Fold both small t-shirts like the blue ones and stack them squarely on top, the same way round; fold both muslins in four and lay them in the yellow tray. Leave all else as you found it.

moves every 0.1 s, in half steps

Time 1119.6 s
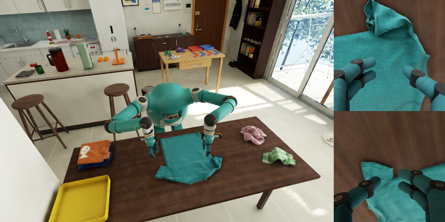C536 R472706432513599489514509599027t500478645i512522646m488522646e400676465 L553707433499600492492492401043t500531645i512470646m488471646e601658496

R523502545508520502500e509484496 L498510495510530485500
R526502544508520502500 L498510495510530485500
R524504543508520502500 L500512496510532485500
R524500543508520502500 L498508495510532485500
R523502545508520502500e516488493 L498510495512530486500
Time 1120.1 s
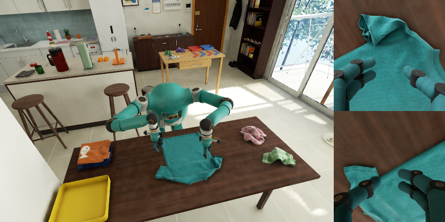C536 R478706444509599494533503594027t500478645i512522646m488522646e404674463 L553710432511599501463505407043t500531645i512470646m488470646e593659490

R525504546509520500500e514474496 L498510495512530486500
R524502543509520500500 L500512496510530485500
R524500543508520502500 L498508495510530485500
R523504545508520502500 L500512496511530483500
R526502544506520501500 L500510496510530485500e469488490
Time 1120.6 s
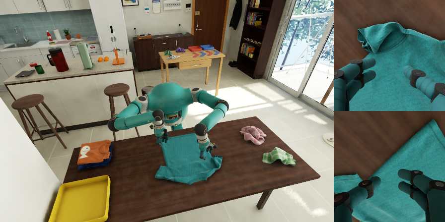C536 R484707457507600500550497587027t500478645i512522646m488522646e409670461 L553713430526596506441521422043t500531645i512470646m488470646e584660486

R531504547504524500500 L499514497512528486500e468486492
R539506549504526502500 L499516497514526487500e466496488
R541506550501526503500 L499518497517524486500e461500488
R542504548500526504500 L501516498517524486500e464496491
R541506550501528503500 L501518498517524486500e464500491
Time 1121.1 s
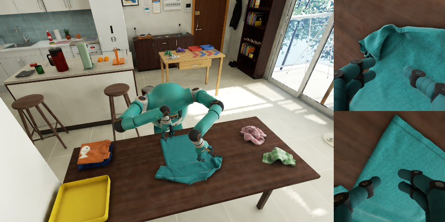C536 R494709470504600500569497573027t500478645i512522646m488522646e420669458 L554717430540591511428539443043t500531645i512470646m488470646e575658483

R541506550501528503500 L499516497516524488500e464500491
R541506550501526503500 L499518497516524488500e465502492
R543504551501526503500 L501516498517524486500e465506492
R543506551501528503500 L500518500517522486500
R542506548501528503500 L500520500515522485500
